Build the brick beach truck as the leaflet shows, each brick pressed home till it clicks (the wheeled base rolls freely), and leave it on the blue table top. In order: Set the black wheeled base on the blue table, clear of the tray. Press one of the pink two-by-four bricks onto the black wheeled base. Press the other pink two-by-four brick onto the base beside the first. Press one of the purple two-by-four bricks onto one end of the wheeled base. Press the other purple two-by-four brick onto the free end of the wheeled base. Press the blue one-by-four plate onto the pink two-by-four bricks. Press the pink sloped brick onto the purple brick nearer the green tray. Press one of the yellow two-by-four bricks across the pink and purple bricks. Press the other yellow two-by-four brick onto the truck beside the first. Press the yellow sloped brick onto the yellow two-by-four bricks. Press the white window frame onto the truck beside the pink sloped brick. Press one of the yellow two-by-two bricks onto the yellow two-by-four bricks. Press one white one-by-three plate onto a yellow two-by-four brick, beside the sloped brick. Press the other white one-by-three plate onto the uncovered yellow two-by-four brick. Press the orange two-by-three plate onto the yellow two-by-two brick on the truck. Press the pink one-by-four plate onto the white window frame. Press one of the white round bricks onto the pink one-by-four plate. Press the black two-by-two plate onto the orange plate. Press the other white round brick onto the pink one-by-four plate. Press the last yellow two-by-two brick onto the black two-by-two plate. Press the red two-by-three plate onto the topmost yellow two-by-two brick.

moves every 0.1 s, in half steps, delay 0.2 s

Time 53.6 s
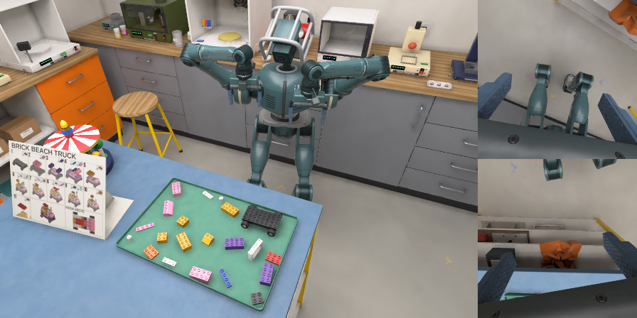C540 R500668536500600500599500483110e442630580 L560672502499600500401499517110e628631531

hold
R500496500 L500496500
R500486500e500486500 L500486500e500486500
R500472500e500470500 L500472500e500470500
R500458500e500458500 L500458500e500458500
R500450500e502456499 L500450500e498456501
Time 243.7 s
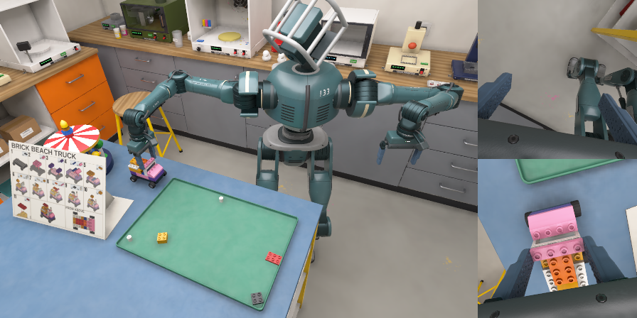C540 R399701483500600498457498410063e429648552 L637692461500600500400500505110e691652509

hold
hold
hold
R499514502
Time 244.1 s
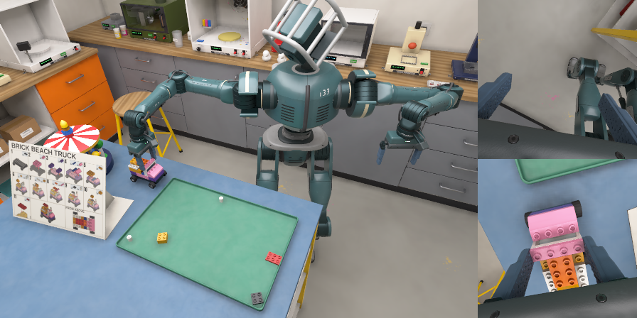C540 R399702483500600499457499409063e429648552 L636692461500600500400500505110e691652509

R499508502
R499504502
R500502500501500498510
hold
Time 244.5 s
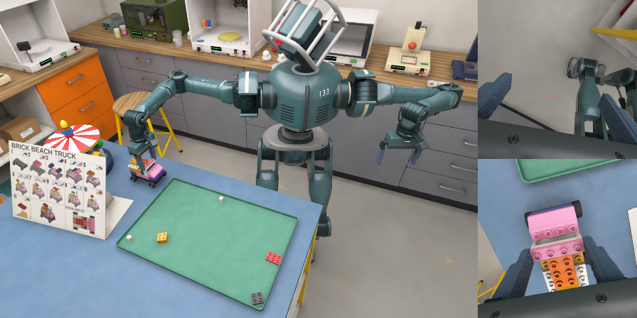C540 R399702483500600498457499409063e429648552 L636692461500600500400500505110e691652509

hold
hold
R500496500
R500484500
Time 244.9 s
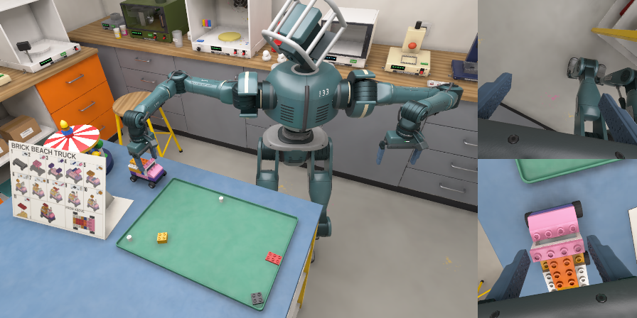C540 R399702483501600499458499409073e429648552 L636692460500600500400500505110e691652509

R504472498500500500460
R529468486500506500460
R558474472500514500460e496502495
R582490462500524500463e494504491
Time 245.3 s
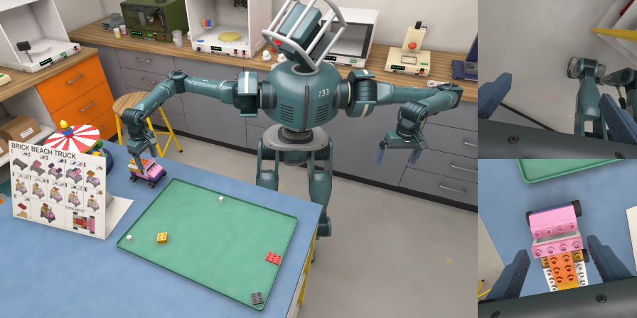C540 R400698483501600499457499410069e429647552 L636692460500600500400500505110e691652509

R593504457500532500500e491502482
R600512455500534500500e488500475
R601514453499536497500e485500465
R600514455499538497500e484500457
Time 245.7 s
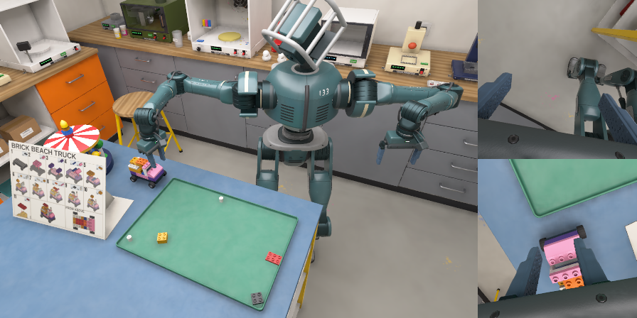C540 R415696476500600499444499417037e428648550 L636692461500600500400500505110e691652509

R598514456500538500500e482500449
R601514456500538500500
R600514455500536500500
R600514455500536500500
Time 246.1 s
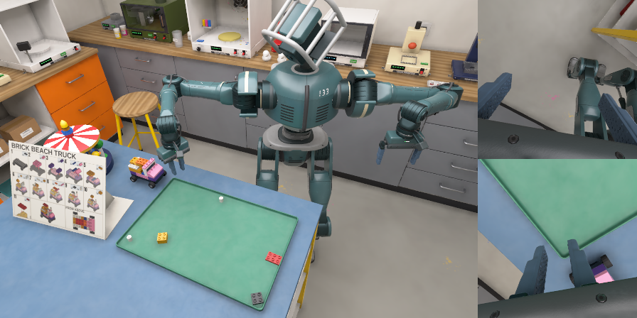C540 R436699467500600499424500435027e425647541 L636692461500600500400500505110e691652509

R600514455500538500500
R598518456499538497500
R594524458499534497500
R577542466500524500500
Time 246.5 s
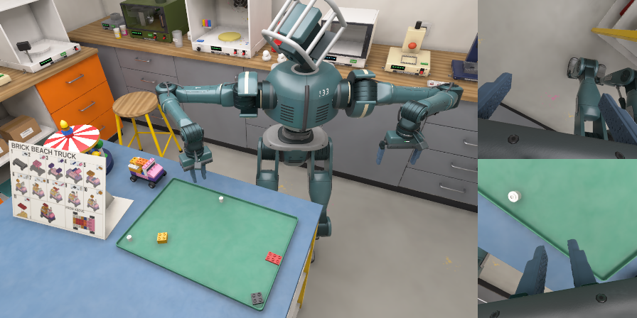C540 R457702457499600500410499457027e422648523 L636692461500600500400500505110e691652509

R553554476500512500500
R527540489
hold
R500500500
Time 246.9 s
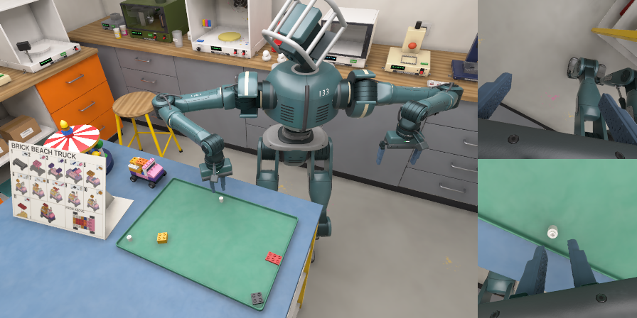C540 R473710450499600500404499473027e423650505 L636692460500600500400500505110e691652509

hold
hold
hold
R497514498
R495528497
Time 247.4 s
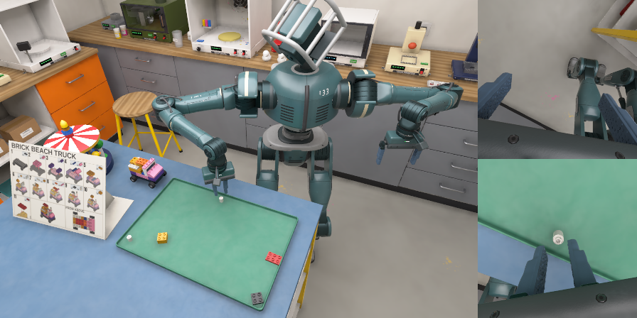C540 R474712449500600500404500474027e423651503 L636692461500600500400500505110e691652509

R496536499e501500496
R498536499
R500526500
R502516501
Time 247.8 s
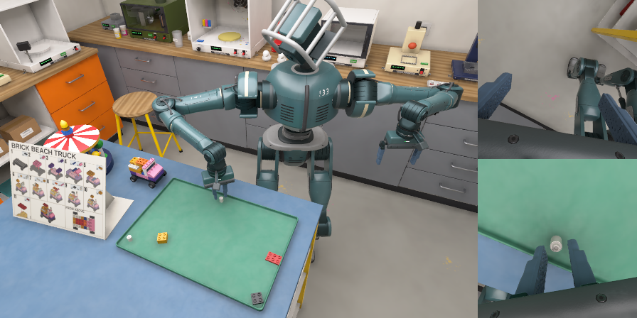C540 R473718449500600500404500474027e423651503 L636692460500600500400500505110e691652509

hold
hold
R499500502500500500473
hold
R500500500
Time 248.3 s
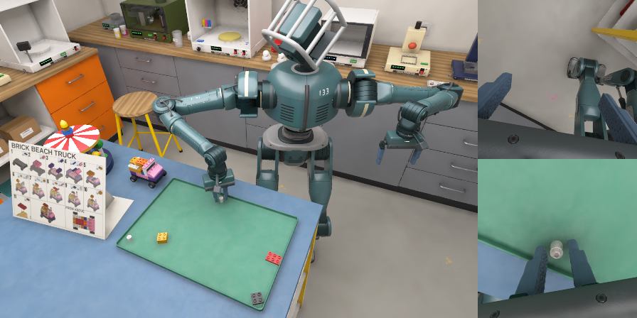C540 R473721449500600500404500474027e423652502 L636692461500600500400500505110e691652509

hold
hold
hold
hold
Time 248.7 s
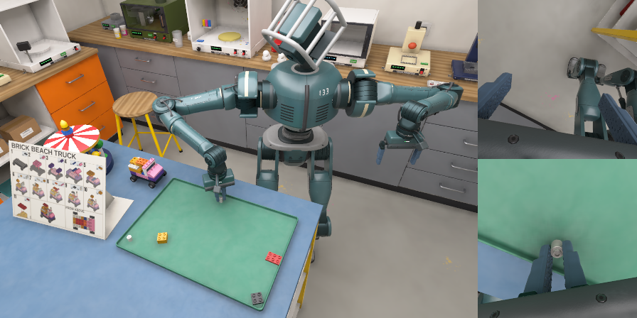C540 R473721449500600500404500474014e423652502 L636692461500600500400500505110e691652509

hold
R500494500
R496486502500502500500
R478470511500504500500
R455456523500508500500
R431454537500518500500
R414462547500526500500
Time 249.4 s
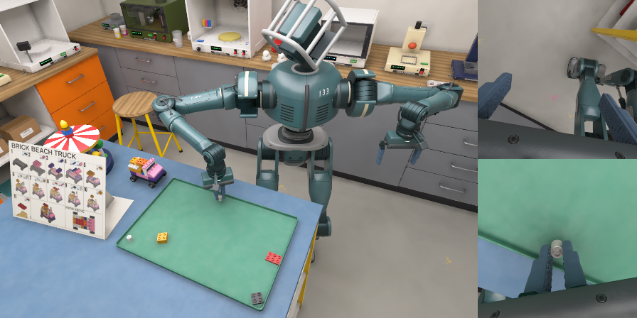C540 R472718450500600500403500475014e423651505 L636692460500600500400500505110e691652509

R405466553500530500500
R405468553500530500500e510492604
R405468553502530501500e517498595
R406470552502530501500e521500582
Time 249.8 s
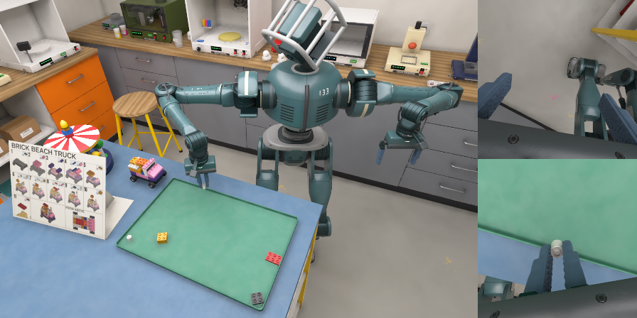C540 R455709459500600500400500491014e422647526 L636692461500600500400500505110e691652509

R405470553502530501500e524498575
R406470552502528501500e522500564
R406468552500528500500
R403468552499530502500
